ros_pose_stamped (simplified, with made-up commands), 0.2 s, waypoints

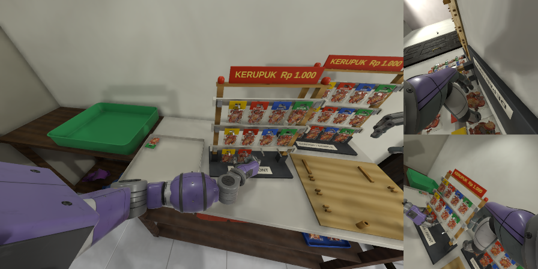R 615 -242 1043, 23 36 -91, 48 77 42, 30, tips 15 24 124, 21 69 125, 3 69 125, -12 70 121. L 614 70 791, 84 45 -30, -48 88 -1, 56, tips 14 -11 124, 24 -83 126, 6 -83 125, -10 -40 64. Base. Head 29 40. Camera 175 42 1271, 67 37 -64, 49 -87 0
right_pose: {position: {x: 0.6155, y: -0.2419, z: 1.0429}, orientation: {x: 0.268, y: 0.939, z: 0.207, w: 0.061}}
right_gripper: {position: 0.0301}
right_thumb: {thumb_x: 0.0147, thumb_y: 0.0243, thumb_z: 0.1240}
right_index: {index_x: 0.0210, index_y: 0.0692, index_z: 0.1251}
right_middle: {middle_x: 0.0035, middle_y: 0.0695, middle_z: 0.1253}
right_ring: {ring_x: -0.0123, ring_y: 0.0698, ring_z: 0.1214}
left_pose: {position: {x: 0.6138, y: 0.0703, z: 0.7906}, orientation: {x: -0.201, y: 0.779, z: 0.142, w: 0.576}}
left_gripper: {position: 0.0564}
left_thumb: {thumb_x: 0.0145, thumb_y: -0.0113, thumb_z: 0.1242}
left_index: {index_x: 0.0235, index_y: -0.0828, index_z: 0.1258}
left_middle: {middle_x: 0.0062, middle_y: -0.0825, middle_z: 0.1254}
left_ring: {ring_x: -0.0099, ring_y: -0.0404, ring_z: 0.0642}
base: {forward: 0.0000, left: 0.0000, turn_left: 0.000}
head: {pan: 0.511, tilt: 0.700}

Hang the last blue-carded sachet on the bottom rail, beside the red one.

right_pose: {position: {x: 0.6156, y: -0.2420, z: 1.0428}, orientation: {x: 0.268, y: 0.939, z: 0.207, w: 0.061}}
right_thumb: {thumb_x: 0.0146, thumb_y: 0.0235, thumb_z: 0.1240}
right_index: {index_x: 0.0210, index_y: 0.0699, index_z: 0.1256}
right_middle: {middle_x: 0.0035, middle_y: 0.0696, middle_z: 0.1253}
right_ring: {ring_x: -0.0128, ring_y: 0.0697, ring_z: 0.1220}
left_pose: {position: {x: 0.5990, y: 0.0625, z: 0.7921}, orientation: {x: -0.198, y: 0.780, z: 0.142, w: 0.576}}
left_gripper: {position: 0.0562}
left_thumb: {thumb_x: 0.0148, thumb_y: -0.0114, thumb_z: 0.1242}
left_index: {index_x: 0.0235, index_y: -0.0830, index_z: 0.1258}
left_middle: {middle_x: 0.0062, middle_y: -0.0824, middle_z: 0.1254}
left_ring: {ring_x: -0.0099, ring_y: -0.0405, ring_z: 0.0656}
base: {forward: 0.0000, left: -0.0001, turn_left: 0.000}
head: {pan: 0.512, tilt: 0.699}
